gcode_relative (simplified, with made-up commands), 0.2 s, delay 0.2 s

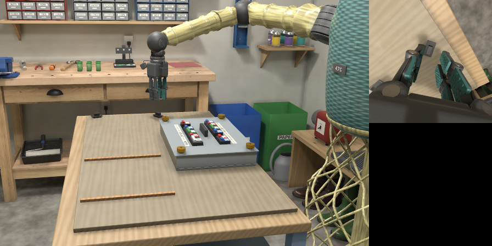R 630 -616 108, -1 1 -100, -88 -48 1, 32. Base. Camera 1054 1020 528, -30 -90 -31, -95 31 2

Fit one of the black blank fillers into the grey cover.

G91 G1 X-0.2 Y-0.2 Z-4.5
